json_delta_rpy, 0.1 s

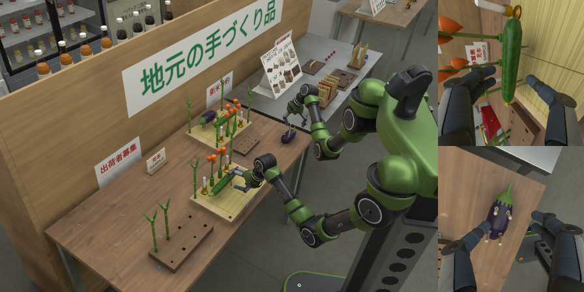R 280 -735 114, -15 -10 -98, -99 3 14, 69, tips 0 -44 146, 12 42 147, -12 42 147. L 563 -212 118, 75 -34 -57, -50 26 -82, 51, tips 0 34 145, 12 -33 146, -12 -33 147. Base. Camera 466 1050 1372, 10 -76 -64, -99 -16 3

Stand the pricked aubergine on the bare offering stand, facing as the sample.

{"right": {"position": {"x": 0.6, "y": -0.6, "z": -0.6}, "rotation": {"roll": 0.3, "pitch": -0.7, "yaw": -1.9}, "grip": 0.59}, "left": {"grip": 0.41}}
